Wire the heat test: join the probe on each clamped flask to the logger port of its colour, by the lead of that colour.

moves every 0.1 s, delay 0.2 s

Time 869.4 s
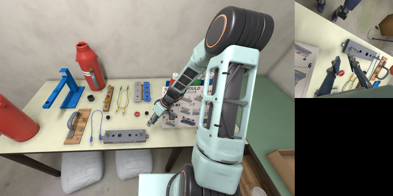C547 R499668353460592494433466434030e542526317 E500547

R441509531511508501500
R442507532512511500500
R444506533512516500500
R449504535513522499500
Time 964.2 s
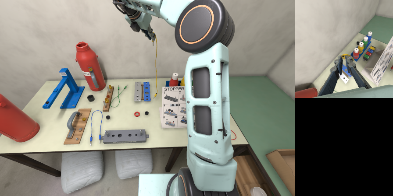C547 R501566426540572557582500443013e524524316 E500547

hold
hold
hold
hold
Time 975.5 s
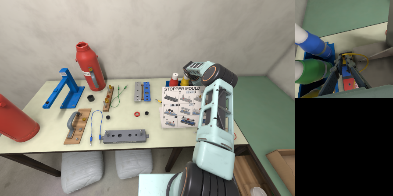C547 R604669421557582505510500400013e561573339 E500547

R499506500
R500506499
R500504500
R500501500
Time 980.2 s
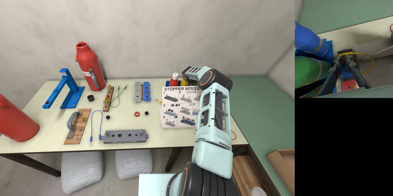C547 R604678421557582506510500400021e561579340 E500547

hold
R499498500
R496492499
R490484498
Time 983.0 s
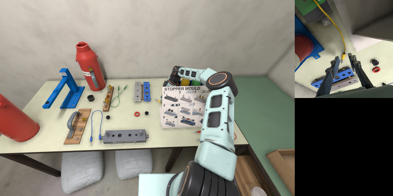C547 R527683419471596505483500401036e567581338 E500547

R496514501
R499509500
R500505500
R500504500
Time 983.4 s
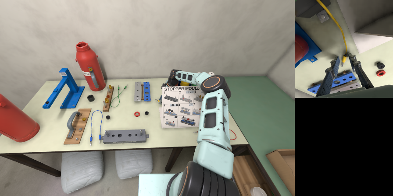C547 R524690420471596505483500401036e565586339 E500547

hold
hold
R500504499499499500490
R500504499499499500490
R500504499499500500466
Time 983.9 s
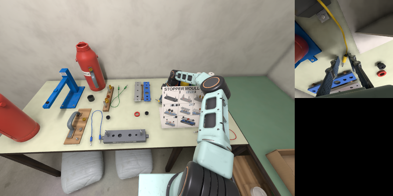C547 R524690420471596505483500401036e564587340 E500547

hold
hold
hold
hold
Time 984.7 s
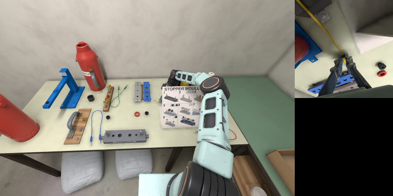C547 R524691420471596505483500401013e564587340 E500547

R501471501500499498500
R501461502499497494500
R501453503498495489500
R502446504498493484500
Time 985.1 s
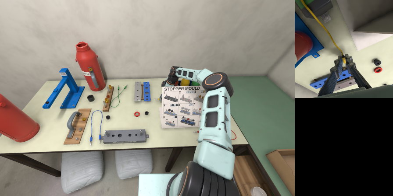C547 R524682420474596504484500401013e565582339 E500547

R503442505498491480500
R504441507498490476500
R505440509499490475500
R509442510500490475500
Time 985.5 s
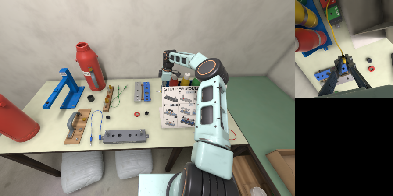C547 R526658422498600500496500400013e554568340 E500547

R516445513501489475500
R523448517502489475500
R528451520503490475500
R532452522504490475500
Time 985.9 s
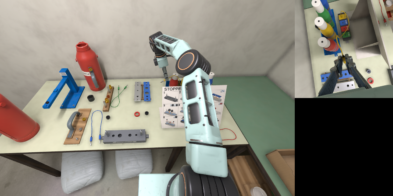C547 R530636426530595503510500400013e535561341 E500547

R533453523506489475500
R534460522507489475500e492484493
R534474519508490476500
R534494516508490476500
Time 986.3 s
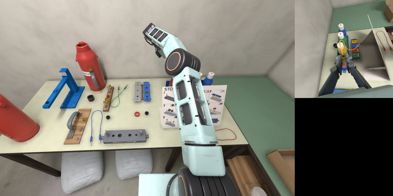C547 R543614435561578515525499403013e525559340 E500547

R536516512509489477500
R534531509509490480500
R530536507508492484500
R525534507505494489500
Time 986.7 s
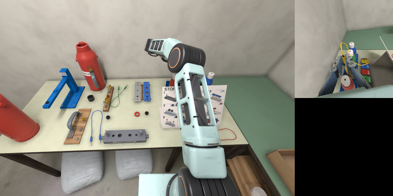C547 R558610442581549534539499408013e526553338 E500547

R521527507503496494500
R515517505
R509510503
R504504502500500500500
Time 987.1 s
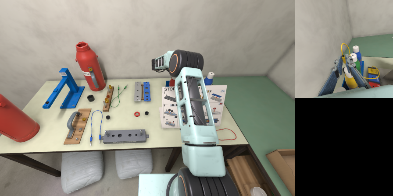C547 R570625446584530545547499412013e527558340 E500547

R502502501
R501501500
hold
hold
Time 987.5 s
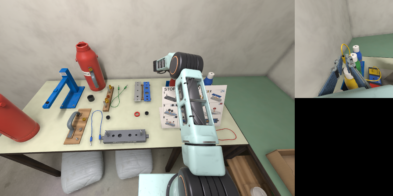C547 R572627446584530545547500412013e528561341 E500547

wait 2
R499501499501500500500
R498503498501500499500
R498504498
R499504499
R500503500
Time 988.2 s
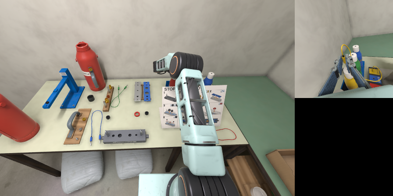C547 R572627446584529545547500412013e528561341 E500547

R500504500
R500505500
R500505500
R500505500
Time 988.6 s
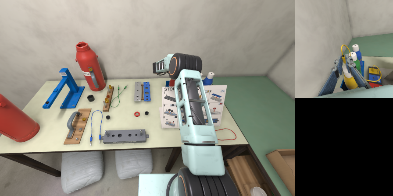C547 R571629446584529545547500412013e528562342 E500547

R500506500
hold
hold
hold
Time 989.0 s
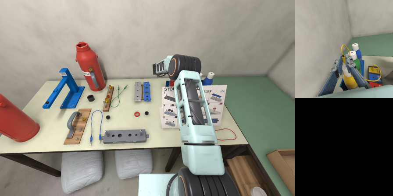C547 R571632446584529545547500412013e528564342 E500547

hold
R499501500
R499503500
R500505500
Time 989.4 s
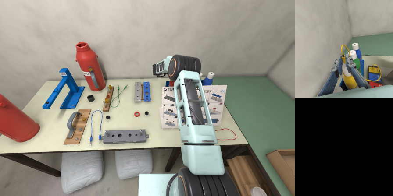C547 R571632446584529545547500412013e528564342 E500547

R500505500
R500506500
R500508500
R499509500
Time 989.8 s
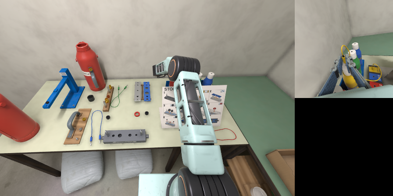C547 R571633446584528545547500412013e528565343 E500547

R499508500
R500509500
R500510500
R500512500
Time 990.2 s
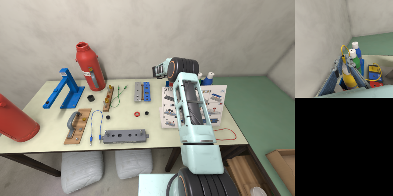C547 R571635446585528545547500412013e527566344 E500547

R500512500
R500512500
R500513500
R500513500
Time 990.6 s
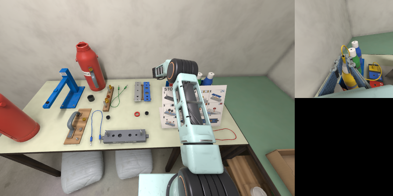C547 R571637446585528546547500412013e527568344 E500547

R500514500
R500517501
R500519501
R500521500
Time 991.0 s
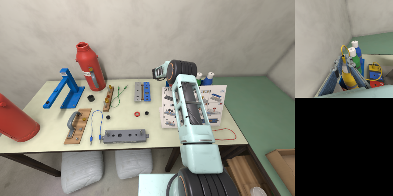C547 R571638446585527546547500412013e527569345 E500547

R500524500
R501503503500500500500
hold
R501502503499500501500
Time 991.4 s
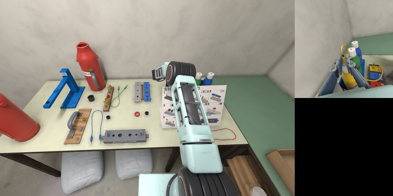C547 R572638447585525546547501412013e526571346 E500547

hold
hold
hold
R501500502
R501499502
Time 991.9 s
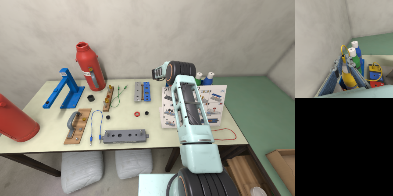C547 R571638446586525545547500412013e526570345 E500547

R500498502
hold
hold
R500500500500500500500
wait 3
R500500500500500500517
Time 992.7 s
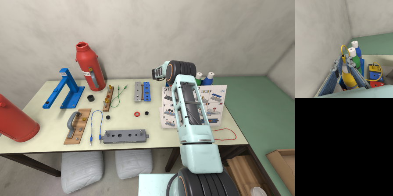C547 R571638446586525545547500412013e526570344 E500547

hold
hold
hold
hold
hold
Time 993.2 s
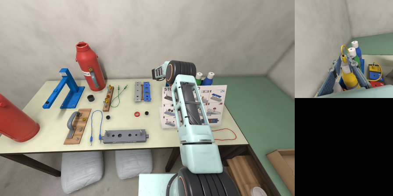C547 R571638446586525545547500412030e526570344 E500547

R498499500
R493496498
R486491495
R477486491501499501500
R468483492501497501500
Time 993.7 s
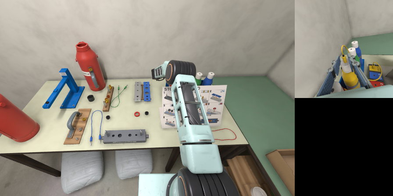C547 R570637445586525545547500412030e525569344 E500547

R462481500500493500500
R458481512500488501500
R455481525501482501500
R451481534501477501500
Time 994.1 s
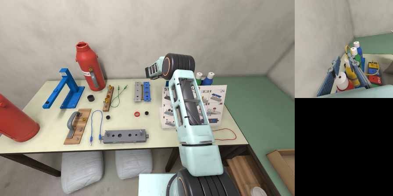C547 R557630443583526550552501415030e521561341 E500547

R447482536500474502500
R443482535500473502500
R440482530499472502500
R436483525498471502500
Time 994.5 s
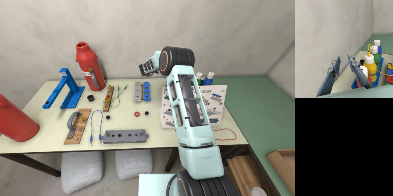C547 R536622456562526574576503435030e518553337 E500547

R435483519497470502500
R433486511496470502500e511486493
R432487503495469502500
R432488494493468502500
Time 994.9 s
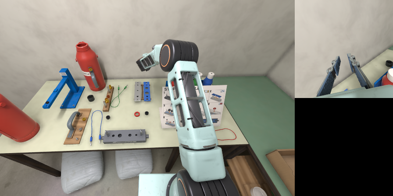C547 R508614467526530592596504472030e519547334 E500547

R436492483490467501500
R441496472487466501500
R451500461484467501500
R463504452481469500500
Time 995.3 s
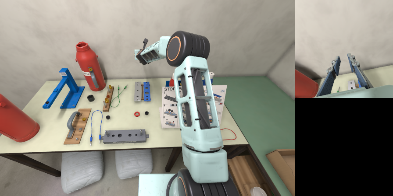C547 R479609464482540590598506517030e524541331 E500547

R478508444479472498500
R492511439476475497500
R507512436473480496500
R519513436472484495500
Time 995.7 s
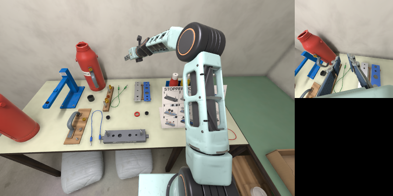C547 R462611444448561560582515556030e529535327 E500547

R527512436471487494500
R534512439470491492500
R538511441469495490500
R540511443469498489500
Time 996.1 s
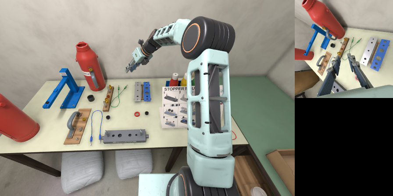C547 R468616416443580517568534565030e531532324 E500547

R542513444467500486500
R541517447467502483500
R539524448466505479500e485521516
R533531453468507475500
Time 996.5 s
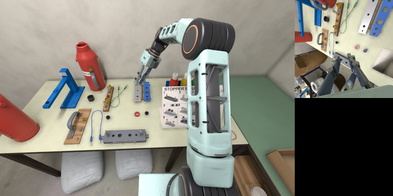C547 R485621391457587477573549548030e530533325 E500547

R524541459472508471500
R516548465478507470500
R508549471485505472500
R503543478491503477500
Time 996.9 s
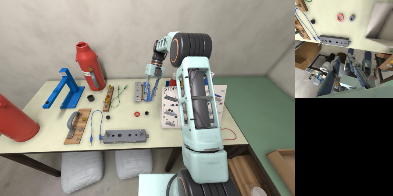C547 R499634371482579441592535518030e523543333 E500547

R500531486495501484500
R500519492498500490500
R500508496
hold
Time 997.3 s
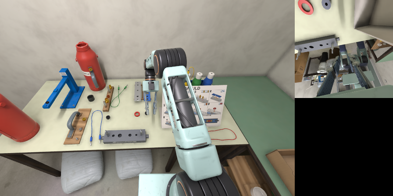C547 R501651361503571429599506510030e512556338 E500547

R500500500
hold
B500501500
B499505500
B497510500
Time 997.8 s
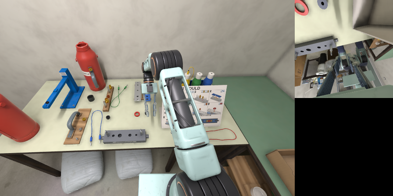C547 R501654360507570429600500510030e510557338 E500547

B494516500
B492522500
B491527500
B490531500
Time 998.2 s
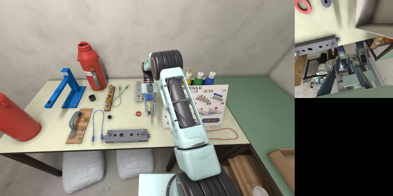C547 R501654360507570429600500510030e510557338 E500547

B490533500
B489534500
B489535500
B489534500
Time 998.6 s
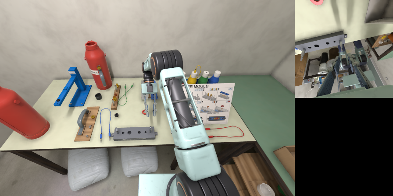C547 R501654360507570429600500510030e510557338 E500547

B489533500
B490530500
B492526500
B493520501
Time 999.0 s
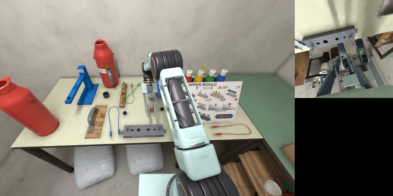C547 R501654360507570429600500510030e509557337 E500547

B495515500
B497510500
hold
B500503500
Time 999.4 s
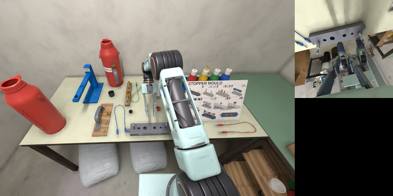C547 R501654360507570429600500510030e511557338 E500547

B500506500
B499512500
B499518500
B500522500
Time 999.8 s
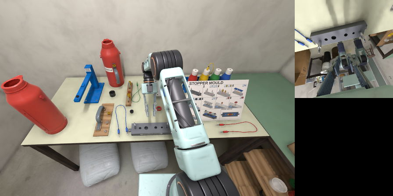C547 R501654360507570429600500510030e510557338 E500547

B500526500
B499529500
B499532500
B499534500
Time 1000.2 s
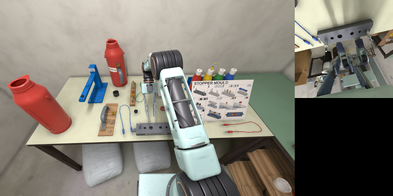C547 R501654360507570429600500510030e510557338 E500547

B499535500
B499536500
B499536500
B500536500
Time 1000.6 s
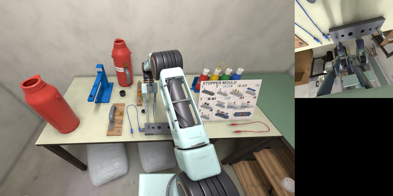C547 R501654360507570429600500510030e510557338 E500547

B500535500
B499533500
B499530500
B499526500
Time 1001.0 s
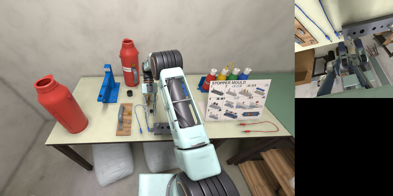C547 R501654360507570429600500510030e511557338 E500547

B500523500
B500519500
B500515500
B499510500
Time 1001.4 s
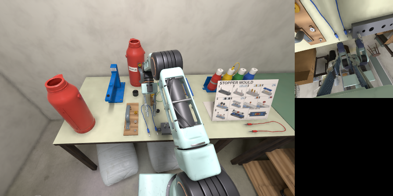C547 R501654360507570429600500510030e510557338 E500547

B499505500
hold
hold
hold
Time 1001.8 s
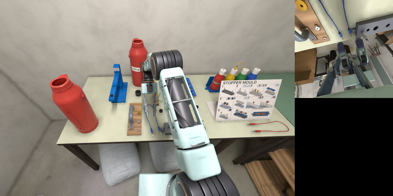C547 R501654360507570429600500510030e511557338 E500547

hold
R500505500
R501511501499500500500
R501519502498500500500
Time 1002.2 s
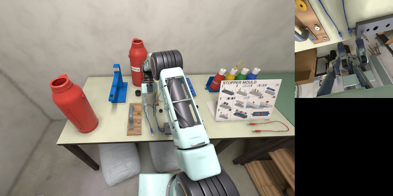C547 R501654360507570429600500510030e511557338 E500547

R501527502497500500500
R501534502496500499500
R501538503496501499500
R501536503497501500500
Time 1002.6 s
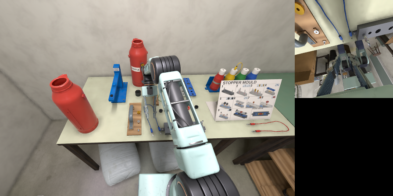C547 R501662361507568427600500510030e510565341 E500547

R502530502498500500500
R501521501499500500500
R501513501499500500500
R500506501
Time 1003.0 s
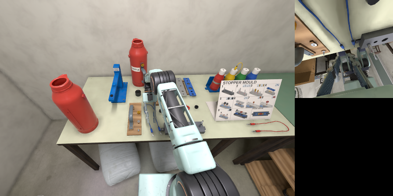C547 R502677362507564423600500509030e510583344 E500547

R500503500
R500501500
hold
hold
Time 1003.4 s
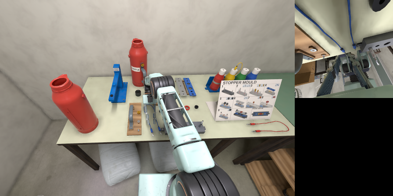C547 R502681362507563422600500509030e511588345 E500547

R500505498
R500511495
R501516490500501500500
R501518488
